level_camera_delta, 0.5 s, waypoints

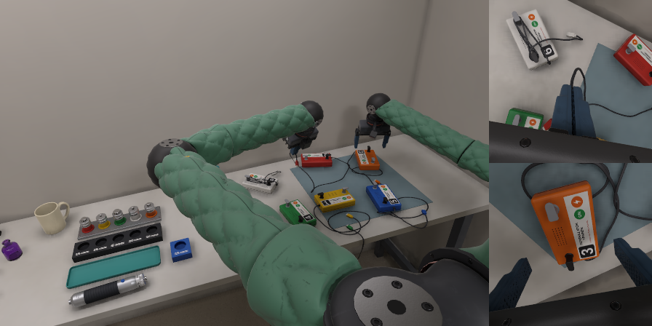R 467 749 1241, 3 97 24, -99 0 12, 102. L 129 649 1070, -17 88 44, 90 -4 44, 1. Camera 845, -4 54 84, 100 8 0

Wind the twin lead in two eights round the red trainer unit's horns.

R500499500500500500500 L510380460502510495499
